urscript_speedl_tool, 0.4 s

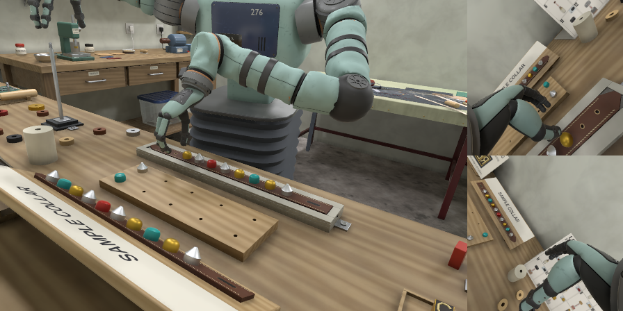R -345 23 703, 0 100 0, -34 0 -94, 81, tips 13 -10 103, 18 89 104, 3 90 105. L -107 238 613, 1 100 0, 57 0 82, 37, tips 13 -14 105, 20 -64 106, 6 -64 106. Camera 299, 2 39 92, 100 -6 0

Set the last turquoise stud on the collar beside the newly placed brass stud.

speedl(in_tool([0.000, 0.001, 0.000, 0.00, 0.00, 0.00]), a=5) # right
rq_move(0) # right
set_thumb([0.000, 0.000, 0.000]) # right
set_index([0.000, 0.000, 0.000]) # right
set_middle([0.000, 0.000, 0.000]) # right
speedl(in_tool([0.037, -0.210, 0.005, 0.00, 0.00, 0.00]), a=5) # left
rq_move(139) # left
set_thumb([0.000, 0.000, 0.000]) # left
set_index([0.000, 0.000, 0.000]) # left
set_middle([0.000, 0.000, 0.000]) # left
